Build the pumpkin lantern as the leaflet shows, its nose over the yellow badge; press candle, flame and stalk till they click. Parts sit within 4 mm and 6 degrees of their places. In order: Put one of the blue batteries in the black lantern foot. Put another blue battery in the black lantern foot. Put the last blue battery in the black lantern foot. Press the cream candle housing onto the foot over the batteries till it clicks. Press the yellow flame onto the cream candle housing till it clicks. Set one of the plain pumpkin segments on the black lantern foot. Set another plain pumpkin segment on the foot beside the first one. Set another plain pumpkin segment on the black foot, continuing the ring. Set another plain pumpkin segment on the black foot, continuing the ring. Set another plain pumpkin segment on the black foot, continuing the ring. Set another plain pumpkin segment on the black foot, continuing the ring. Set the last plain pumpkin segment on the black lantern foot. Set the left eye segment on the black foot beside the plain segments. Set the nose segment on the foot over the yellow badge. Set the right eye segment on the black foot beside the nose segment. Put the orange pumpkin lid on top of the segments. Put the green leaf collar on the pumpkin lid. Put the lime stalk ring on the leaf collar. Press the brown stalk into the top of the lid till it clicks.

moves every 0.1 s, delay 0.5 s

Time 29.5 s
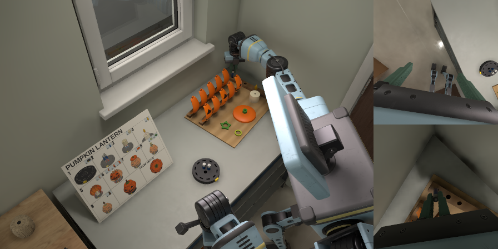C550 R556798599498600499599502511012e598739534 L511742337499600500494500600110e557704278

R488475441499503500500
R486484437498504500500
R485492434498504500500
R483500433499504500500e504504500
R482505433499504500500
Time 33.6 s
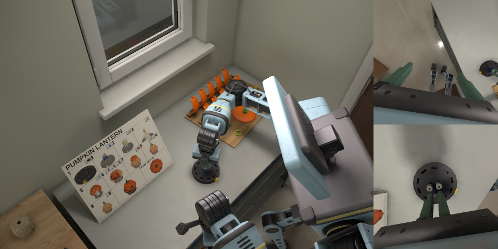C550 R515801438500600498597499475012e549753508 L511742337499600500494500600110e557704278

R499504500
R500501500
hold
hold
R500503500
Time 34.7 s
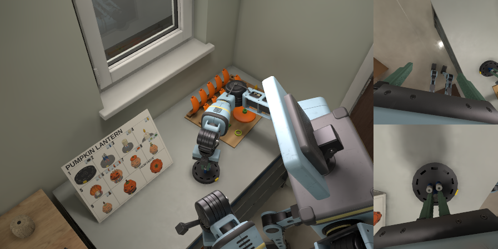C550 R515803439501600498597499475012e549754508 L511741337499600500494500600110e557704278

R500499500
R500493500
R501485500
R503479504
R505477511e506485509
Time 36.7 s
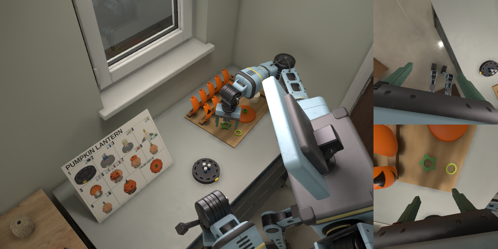C550 R542792493500600498598500479078e608735535 L511742337499600500494500600110e557704278

R536495554500499500500e534497485
R536497553500499500500e527498487
R535500550500498500500e521499489
R532505544e512499493
R526510537e507502496
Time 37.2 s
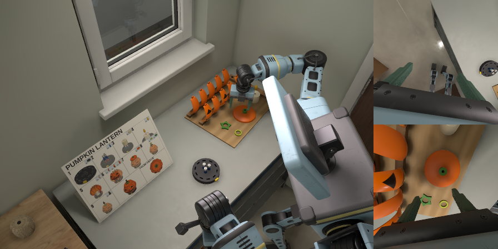C550 R560791523499600499598501482078e637728529 L511742337499600500494500600110e557704278

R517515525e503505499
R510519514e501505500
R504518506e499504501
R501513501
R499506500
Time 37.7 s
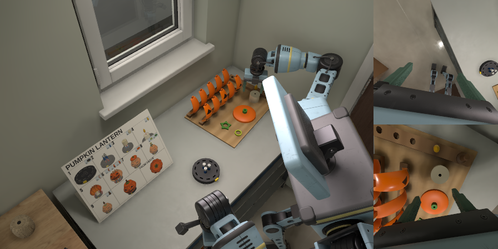C550 R579790550498600498599501484078e651727522 L511742337499600500494500600110e557704278

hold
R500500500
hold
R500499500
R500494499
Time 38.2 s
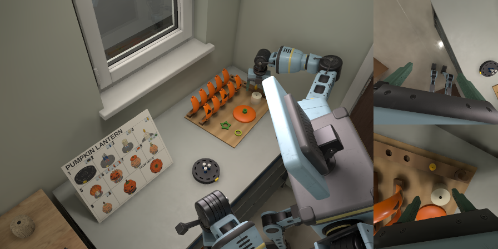C550 R584798558498600498599502484078e652730522 L511742337499600500494500600110e557704278

R501489496
R505486489
R509486482
R513492477e519499487
R514500477
R510510484
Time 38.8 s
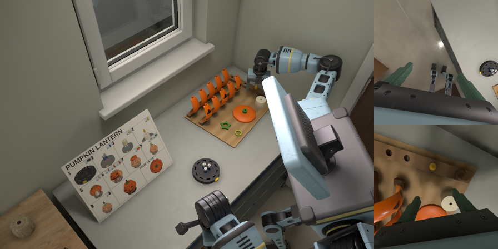C550 R584797558498600499599502484078e652729522 L511742337499600500494500600110e557704278

R505515491
R502514497
R501510499
R500505500
hold
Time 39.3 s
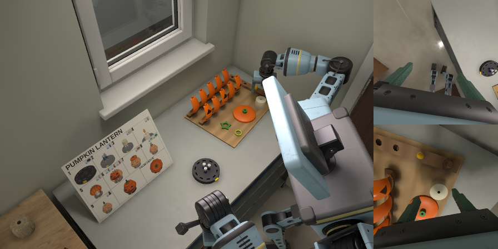C550 R590794548498600499599502484078e659728517 L511741337499600500494500600110e557704278

hold
R500507500
R500513500
R500514500
R500511500
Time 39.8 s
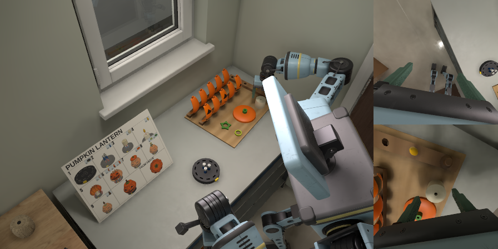C550 R590799546498600499599502484078e660728516 L511742337499600500494500600110e557704278

R500507500e500505501
hold
hold
hold
R500499500500499500460
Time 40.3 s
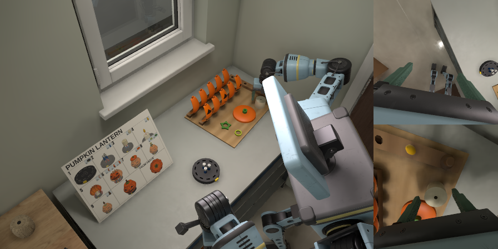C550 R590804546498600498599501484078e660729517 L511742337499600500494500600110e557704278

R500499500500499500460
R500500500500500500460
R500500500500500500460
R500500500500500500490
R500500500500500500490
R500497500500500500490
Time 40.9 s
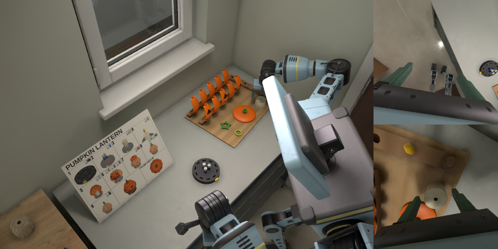C550 R590805546498600498599502485071e660730517 L511742337499600500494500600110e557704278

R500490500
R496482496
R490477488
R480476478e493496504
R469479466e485499510
R461483458e478498515
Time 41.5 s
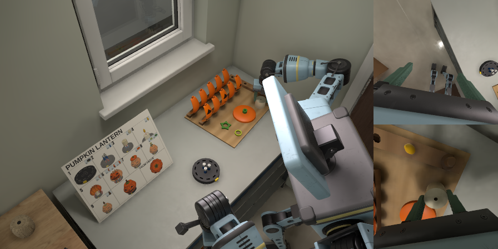C550 R590805546498600498599501485053e660730517 L511742337499600500494500600110e557704278

R458488454500499500500e470500519
R457492451e462503522
R457494451499499500500e455506523
R457496451499499500500e448508522
R458497451500499500500e443512520
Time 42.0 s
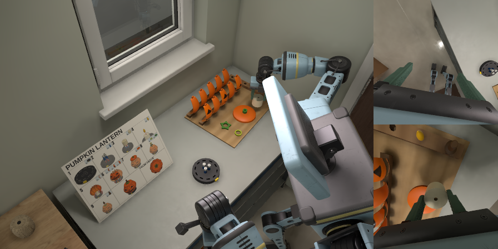C550 R582793537499600499599501485053e657727518 L511742337499600500494500600110e557704278

R458497450500498500500
R458496450
R460496449
R463493447500499501500
R466491445
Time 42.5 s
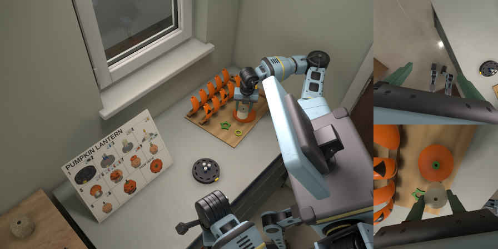C550 R560789511500600498599500487053e635729530 L511742337499600500494500600110e557704278

R469490444499499501500
R471491443499499500500e430511473
R470493443500499500500e434507469
R470498447
R474505454500499500500
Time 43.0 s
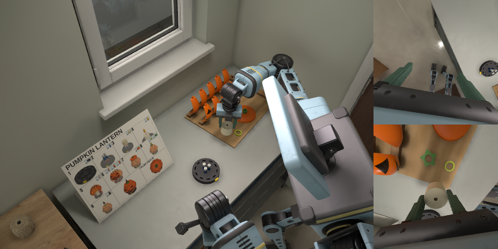C550 R539786483500600499599499489053e597738534 L511742337499600500494500600110e557704278

R479511465
R486518477
R492519487
R497515495
R500509499
